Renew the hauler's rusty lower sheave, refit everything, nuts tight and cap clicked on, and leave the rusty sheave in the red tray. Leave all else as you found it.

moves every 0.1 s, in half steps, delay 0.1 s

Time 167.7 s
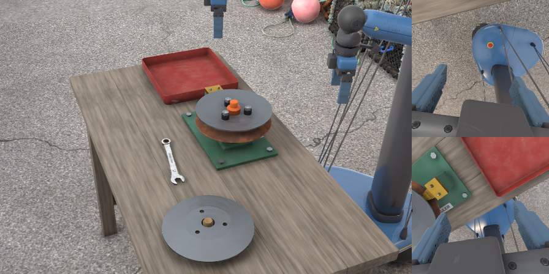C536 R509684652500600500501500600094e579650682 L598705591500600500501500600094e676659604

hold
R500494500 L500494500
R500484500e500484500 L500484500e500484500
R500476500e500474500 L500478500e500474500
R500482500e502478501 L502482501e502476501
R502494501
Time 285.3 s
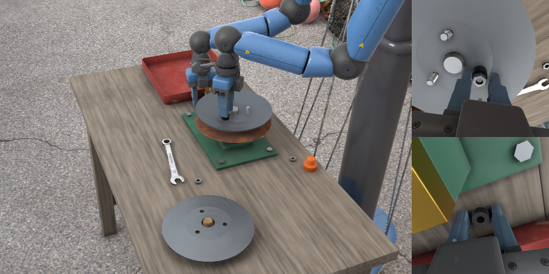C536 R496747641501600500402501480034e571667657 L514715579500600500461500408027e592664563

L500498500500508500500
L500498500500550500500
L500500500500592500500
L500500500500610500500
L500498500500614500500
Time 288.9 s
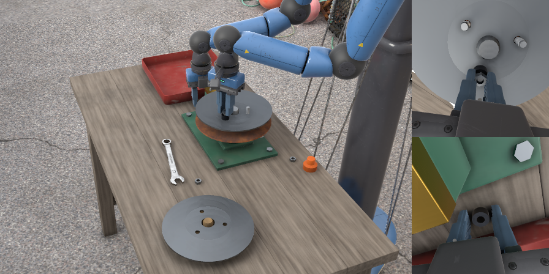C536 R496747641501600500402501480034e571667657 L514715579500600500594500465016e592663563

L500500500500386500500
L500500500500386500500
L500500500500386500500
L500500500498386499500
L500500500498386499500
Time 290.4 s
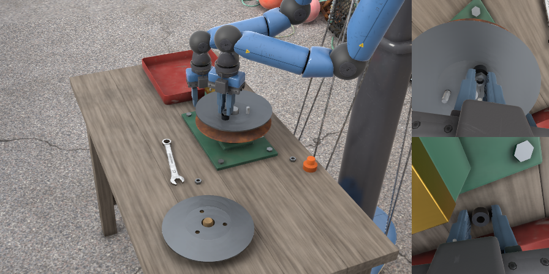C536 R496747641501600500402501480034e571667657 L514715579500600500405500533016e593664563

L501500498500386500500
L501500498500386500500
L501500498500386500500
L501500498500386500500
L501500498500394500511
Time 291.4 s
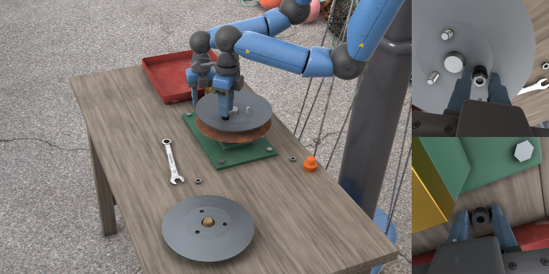C536 R496747641501600500402501480034e571667657 L515715579500600500461500408027e593664563

L499500502500510500500
L499498502500550500500
L500498500500592500500
L500500500500610500500
L500500500500614500500
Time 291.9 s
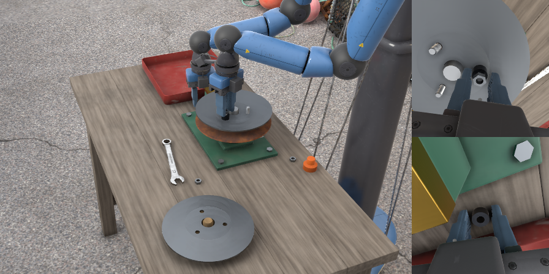C536 R496747641501600500402501480034e571667657 L514715579500600500423500436027e592664563

L500500500500614500500
L500498500500614500500
L502500501500614500500
L500500500500614500500
L500500500500614500500
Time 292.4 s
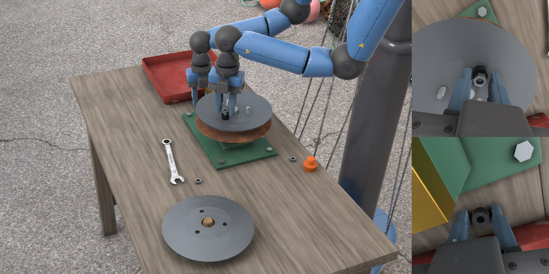C536 R496747641501600500402501480034e571667657 L514715579500600500408500539027e593664563

L500498500500614500500
L500500500500614500500
L500500500500614500500
L500500500500614500500
L502498501500614500500
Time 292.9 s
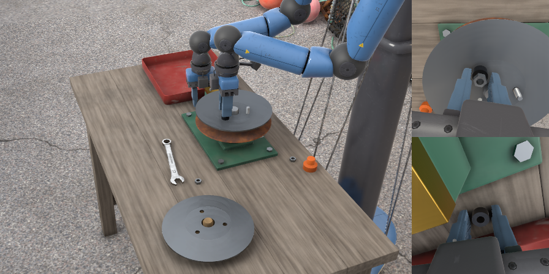C536 R496747641501600500402501480034e571667657 L514715579500600500502500600027e592664563

L502498501500614500500
L500500500500614500500
L500500500500614500500
L500500500500614500500
L500500500500614500500
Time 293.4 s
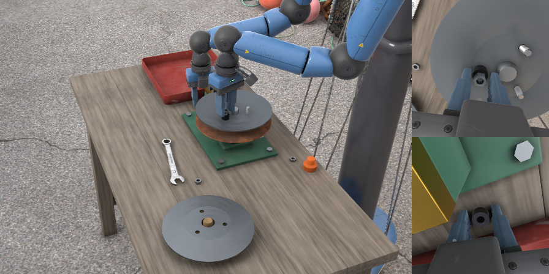C536 R496747641501600500402501480034e571667657 L514715579500600500590500544027e592663563

L500500500500614500500
L500498500500614500500
L500498500499614502500
L500500500501614503500
L501500498500606500473
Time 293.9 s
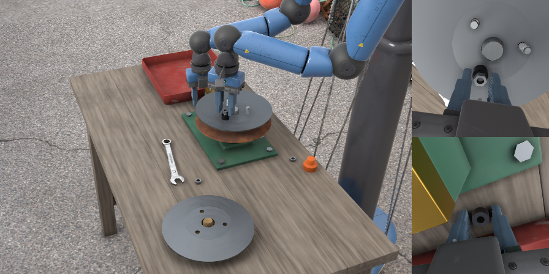C536 R496747641501600500402501480034e571667657 L514715579500600500580500440027e592664563

L501500498500566500500
hold
hold
hold
hold
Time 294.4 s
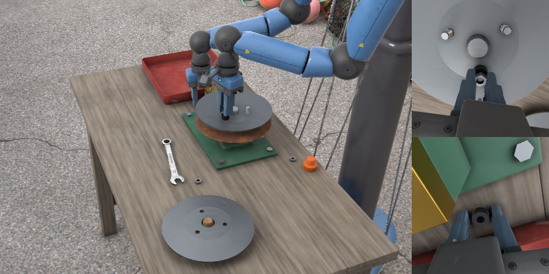C536 R496747641501600500402501480034e571667657 L514715579500600500560500420016e592664563

L502498501500492500500
L502498501500452500500
L502498501500408500500
L502498501500388500500
L500498500501386498500
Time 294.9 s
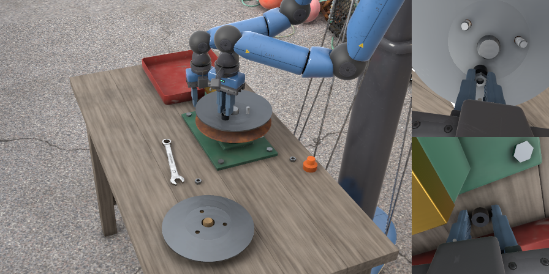C536 R496747641501600500402501480034e571667657 L514715579500600500594500467016e593664563

L500498500501386498500
L500498500500386500500
L500498500500386500500
L500498500500386500500
L500498500500386500500
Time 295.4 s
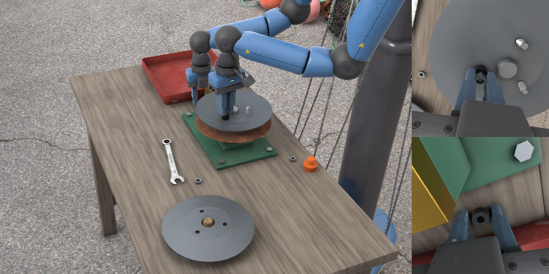C536 R496747641501600500402501480034e571667657 L515715579500600500573500568016e593664563

L500498500500384500500
L500498500500384500500
L500498500501386498500
L498498499501386498500
L498498499500386500500
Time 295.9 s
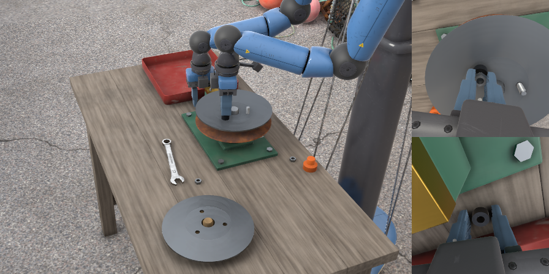C536 R496747641501600500402501480034e571667657 L515715579500600500484500599016e593664563

L498498499500384500500
L498498499500384500500
L498498499500386500500
L499498497500386500500
L499494497498384499500
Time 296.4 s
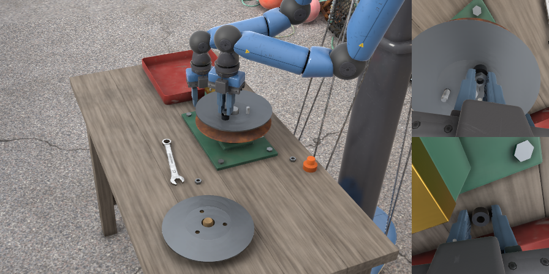C536 R496747641501600500402501480034e571667657 L514715579500600501402500520016e592664563

L499490497498392499500
L501492498500434500500
L502498501500478500500
hold
L500500500
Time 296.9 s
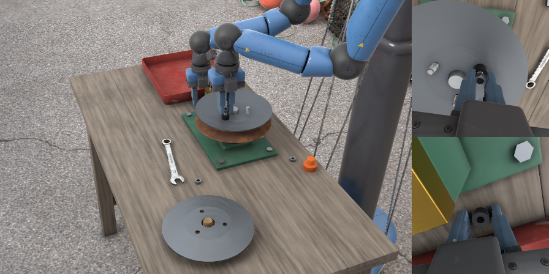C536 R496747641501600500402501480034e571667657 L514713579500600500405500469016e592663563

R500496500 L501498498
R500478500500502500500 L500488491500504500500
R501454498500506500500 L501480480500510500500
R502430496500522500500 L504480457500520500500
R503412495500536500500 L507488434500530500500
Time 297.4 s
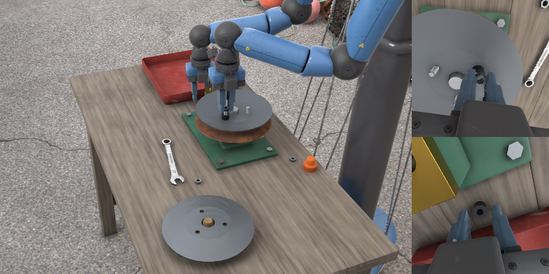C536 R496738641500600500401500488034e573667657 L515710574500600500403500477016e593664562

R505404487500542500500 L507498420500534500500
R507408479500542500500 L507508416500536500500
R510424467501538498500 L506520415500538500500
R514440455501536498500 L506536415499540502500
R518456435500538500500 L507550420497540501500
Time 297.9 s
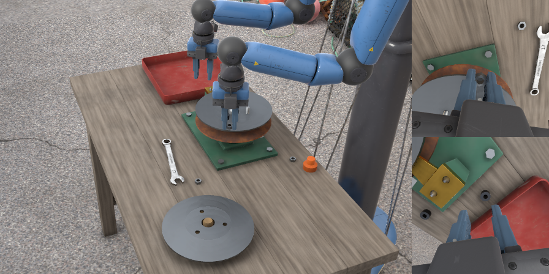C536 R498715634500600500403500526034e574667657 L517714551500600501401500512016e596665556

R522468419500540500500 L507560425498540499500
R526480406498544499500 L504568430500542500500
R528488397498546499500 L504572435499542502500
R531494397498546499500 L505574437499542502500
R529496396498546499500 L505574442499540502500
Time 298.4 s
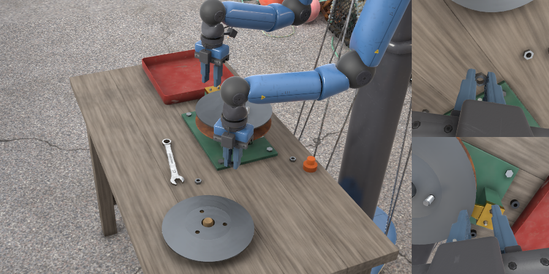C536 R506710608500600500422500563034e570667654 L519733532500600501413500550016e595664552

R529500396500548500500 L503566454499534502500
R528502397500548500500 L501552471497526501500
R525508407498542499500 L500540487498514499500
R522512422498536499500 L500528496
R515522449498524499500 L502514501
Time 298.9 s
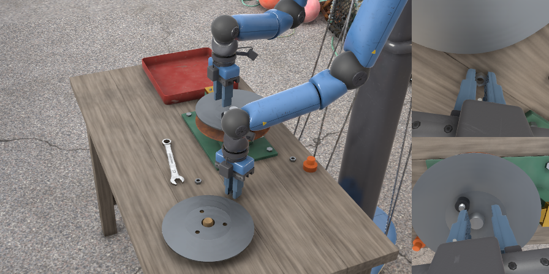C536 R514711582500600501454499589034e564665643 L519747524500600500425500566016e591663549

R507532477498512499500 L501504503
R504534493
R500530500498502499467 L499498502500500500514
R499518502
R500506500 L500500500
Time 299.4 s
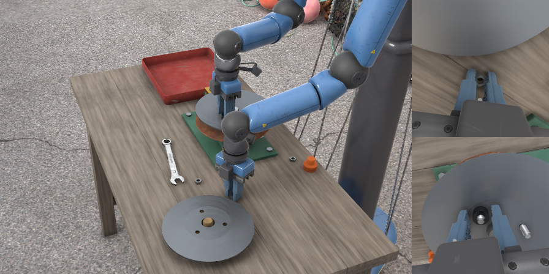C536 R514719579500600500460500592034e563665642 L519748525500600500425500566020e590663549

hold
hold
hold
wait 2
R500480500 L500480500500506500500
R499460502 L502458501500518500540
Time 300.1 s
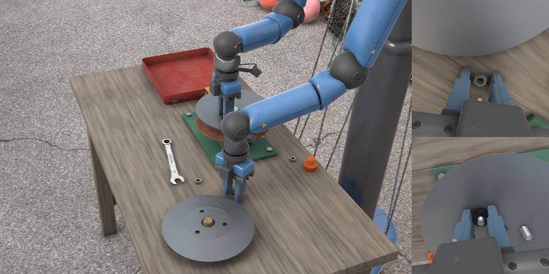C536 R515719579501600500460500591023e563665642 L519747525500600500425500566030e591663549

R495458506 L504440506500544500540
R486466513 L505430516500570500540
R465478529502502501500 L510426528500584500540
R443486545500504500500 L516428540500588500540
R430494558500506500500 L520434549500590500540
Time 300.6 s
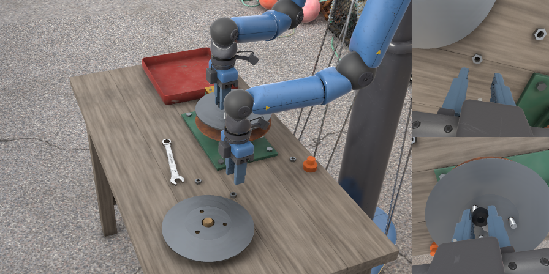C536 R509710584500600500461500592023e561664642 L521729529500600500472500596050e598665553

R422500563 L523438557501592498537
R422508563502504501500 L524444562501592498500
R425518563502506501500 L527450566501590498500
R428530562499506502500 L528458568500588500500
R430538558499506502500 L526468567500586500500
